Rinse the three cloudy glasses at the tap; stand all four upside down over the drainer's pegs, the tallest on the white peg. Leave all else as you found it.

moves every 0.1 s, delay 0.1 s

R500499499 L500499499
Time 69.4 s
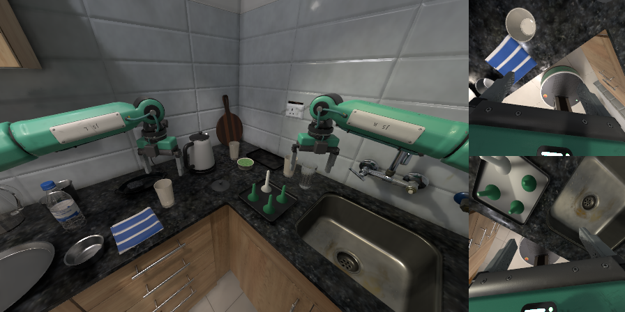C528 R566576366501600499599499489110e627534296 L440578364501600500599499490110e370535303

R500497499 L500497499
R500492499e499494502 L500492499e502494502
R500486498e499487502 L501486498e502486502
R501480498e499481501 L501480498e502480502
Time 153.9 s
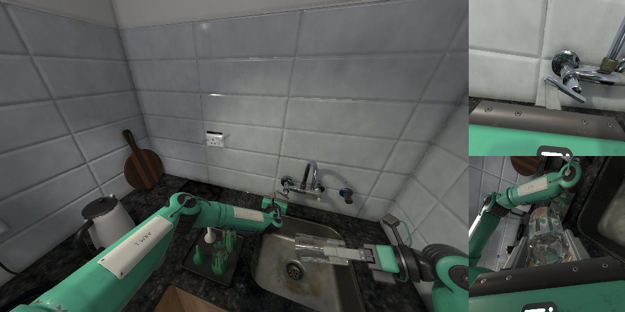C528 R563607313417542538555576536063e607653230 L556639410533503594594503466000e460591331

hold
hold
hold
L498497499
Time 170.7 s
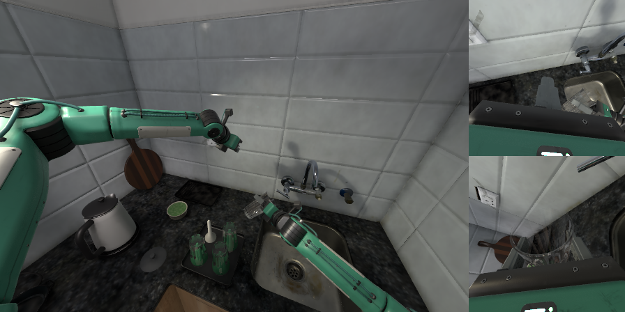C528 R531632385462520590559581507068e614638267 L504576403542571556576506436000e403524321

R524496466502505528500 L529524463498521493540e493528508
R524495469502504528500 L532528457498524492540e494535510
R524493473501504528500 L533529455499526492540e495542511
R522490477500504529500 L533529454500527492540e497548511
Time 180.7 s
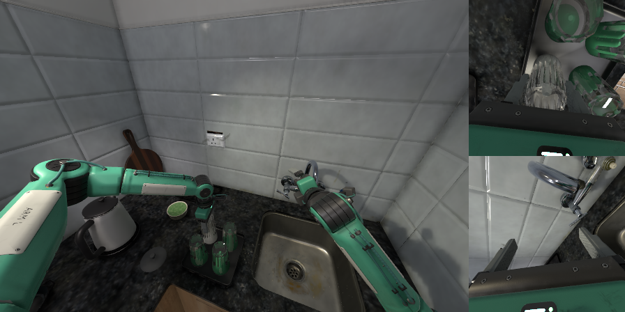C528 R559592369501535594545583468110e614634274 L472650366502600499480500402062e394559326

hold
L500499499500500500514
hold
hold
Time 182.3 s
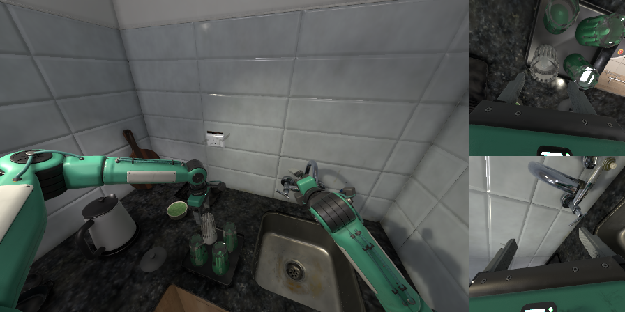C528 R559592369500535594545584468110e614634274 L465631364502600500480500402076e386549320

L453473487
L456476488
L464480489e475495474
L473484492
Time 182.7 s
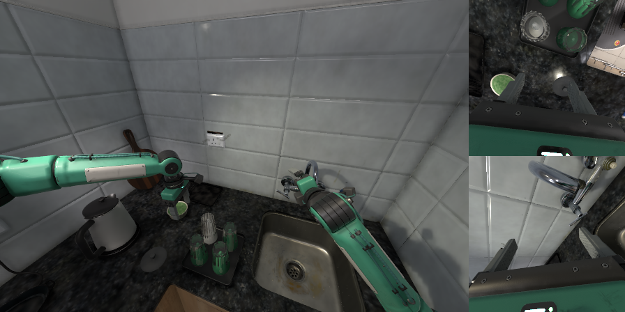C528 R559592369500535594545584468110e615634274 L448620360503600500480500402076e370547307

L482489495
L491494497
L497497498
hold
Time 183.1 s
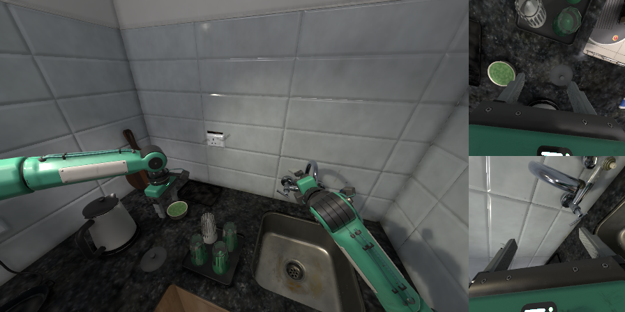C528 R559592369501535594545583468110e615634274 L438614357503600499480500402076e364546300

hold
hold
hold
hold
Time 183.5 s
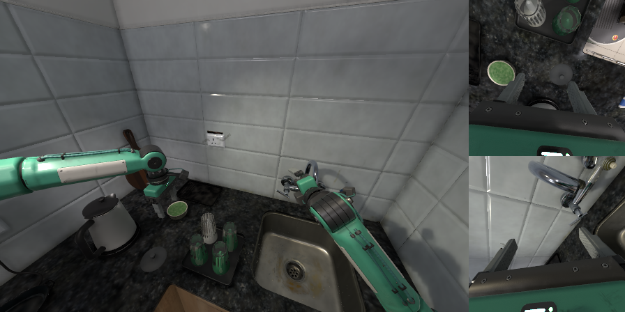C528 R559592369501535594545584468110e615634274 L437614357502600499480500402076e364546300

hold
hold
hold
hold
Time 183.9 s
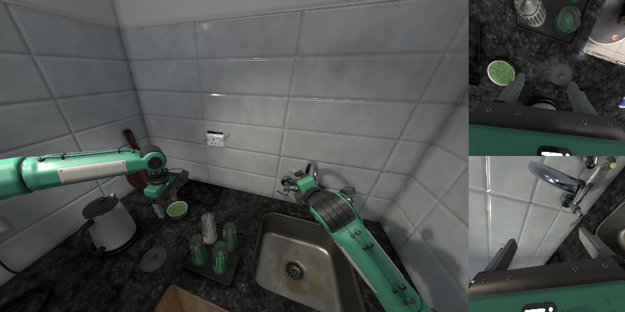C528 R559592369501535594545584468110e615634274 L437614357502600499480500402076e364546300

hold
hold
hold
hold
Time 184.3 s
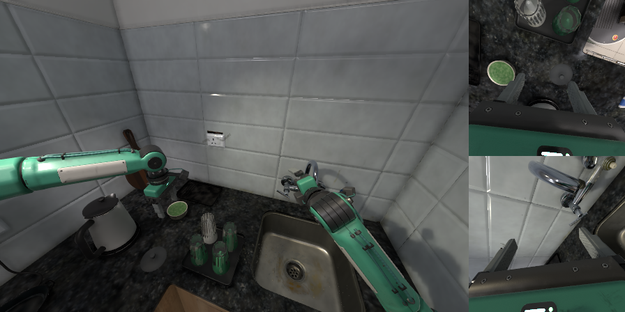C528 R559592369501535594545584468110e615634274 L437614357502600499480500402076e364546300

hold
hold
hold
hold
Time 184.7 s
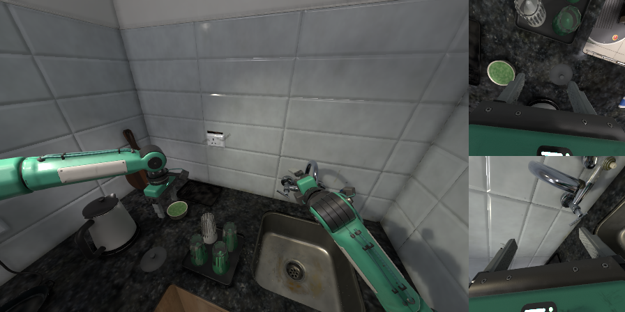C528 R559592369501535594545584468110e615634274 L437614357502600499480500402076e364546300

done
